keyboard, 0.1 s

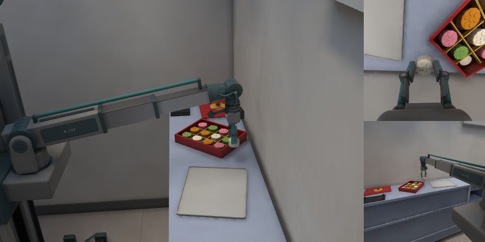R 169 829 1511, 0 100 -1, -10 1 100, 42. Base. Camera 938, -3 44 90, 100 6 0

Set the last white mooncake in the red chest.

> d4 f1 w23 x2
